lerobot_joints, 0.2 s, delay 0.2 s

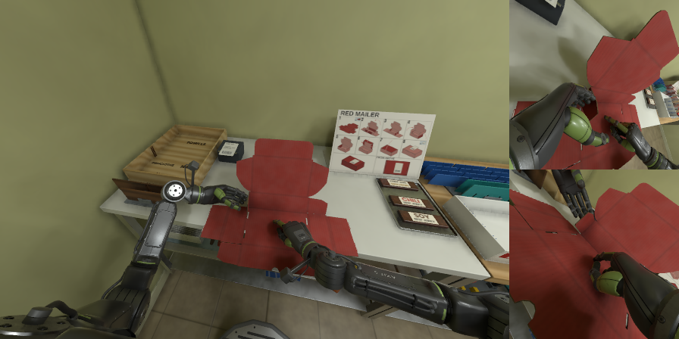R joints 46 42 -89 119 -9 -51 75, 420 -36 -13, 31 19 -93, 81 46 36, 0, tips 33 78 94, 29 111 121, 5 41 64, -10 37 59, -22 37 54. L joints 13 20 2 102 71 -79 49, 469 134 96, -17 -95 -27, -90 3 44, 76, tips 15 -1 125, 21 -92 126, 4 -92 125, -13 -92 122, -28 -92 108. Torso joints 453. Base. Camera 103 16 580, 74 14 -66, 18 -98 0
{"right_j1.pos": 45.8, "right_j2.pos": 41.8, "right_j3.pos": -89.1, "right_j4.pos": 118.8, "right_j5.pos": -8.9, "right_j6.pos": -51.2, "right_j7.pos": 75.2, "right_grip.pos": 0, "right_thumb_x.pos": 32.7, "right_thumb_y.pos": 77.6, "right_thumb_z.pos": 94.5, "right_index_x.pos": 29.0, "right_index_y.pos": 110.6, "right_index_z.pos": 121.4, "right_middle_x.pos": 5.3, "right_middle_y.pos": 40.7, "right_middle_z.pos": 63.9, "right_ring_x.pos": -9.6, "right_ring_y.pos": 37.2, "right_ring_z.pos": 58.7, "right_little_x.pos": -21.8, "right_little_y.pos": 37.4, "right_little_z.pos": 54.3, "left_j1.pos": 13.3, "left_j2.pos": 19.9, "left_j3.pos": 2.4, "left_j4.pos": 101.8, "left_j5.pos": 71.4, "left_j6.pos": -79.4, "left_j7.pos": 49.3, "left_grip.pos": 79, "left_thumb_x.pos": 15.2, "left_thumb_y.pos": -1.5, "left_thumb_z.pos": 124.6, "left_index_x.pos": 20.5, "left_index_y.pos": -92.0, "left_index_z.pos": 125.8, "left_middle_x.pos": 3.7, "left_middle_y.pos": -92.2, "left_middle_z.pos": 125.1, "left_ring_x.pos": -12.7, "left_ring_y.pos": -92.2, "left_ring_z.pos": 121.8, "left_little_x.pos": -27.7, "left_little_y.pos": -91.9, "left_little_z.pos": 108.2, "t1.pos": 453.0, "forward.pos": 0.0, "left.pos": 0.0, "turn_left.pos": 0.0}

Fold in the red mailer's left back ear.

{"right_j1.pos": 46.3, "right_j2.pos": 41.5, "right_j3.pos": -89.6, "right_j4.pos": 118.1, "right_j5.pos": -7.0, "right_j6.pos": -51.8, "right_j7.pos": 74.4, "right_grip.pos": 0, "right_thumb_x.pos": 32.6, "right_thumb_y.pos": 77.6, "right_thumb_z.pos": 95.2, "right_index_x.pos": 27.0, "right_index_y.pos": 101.4, "right_index_z.pos": 123.3, "right_middle_x.pos": 5.3, "right_middle_y.pos": 40.7, "right_middle_z.pos": 63.8, "right_ring_x.pos": -9.6, "right_ring_y.pos": 37.3, "right_ring_z.pos": 58.6, "right_little_x.pos": -21.7, "right_little_y.pos": 37.5, "right_little_z.pos": 54.3, "left_j1.pos": 13.2, "left_j2.pos": 17.6, "left_j3.pos": -3.4, "left_j4.pos": 108.4, "left_j5.pos": 58.9, "left_j6.pos": -76.0, "left_j7.pos": 51.9, "left_grip.pos": 78, "left_thumb_x.pos": 15.2, "left_thumb_y.pos": -1.6, "left_thumb_z.pos": 124.7, "left_index_x.pos": 21.1, "left_index_y.pos": -89.9, "left_index_z.pos": 125.9, "left_middle_x.pos": 3.4, "left_middle_y.pos": -91.4, "left_middle_z.pos": 125.1, "left_ring_x.pos": -12.7, "left_ring_y.pos": -92.2, "left_ring_z.pos": 121.8, "left_little_x.pos": -28.0, "left_little_y.pos": -93.7, "left_little_z.pos": 108.1, "t1.pos": 452.7, "forward.pos": 0.0, "left.pos": 0.0, "turn_left.pos": 0.0}
